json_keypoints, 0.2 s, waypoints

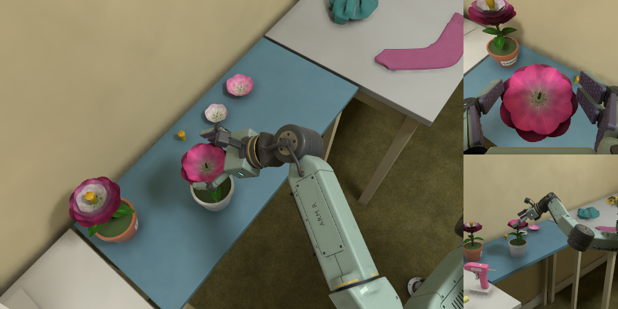R 761 278 212, 72 38 -58, 52 -85 10, 105. Base. Camera 411 483 942, 37 -31 -87, -73 -68 -8
{"arm": {"points": [674.7, 233.1, 282.1, 728.4, 330.8, 205.6, 793.7, 225.4, 218.4]}, "base": [0.0, 0.0, 0.000]}

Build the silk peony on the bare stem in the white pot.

{"arm": {"points": [674.2, 233.3, 288.1, 728.1, 331.8, 211.5, 794.0, 223.3, 224.6]}, "base": [-0.1, -0.2, 0.000]}
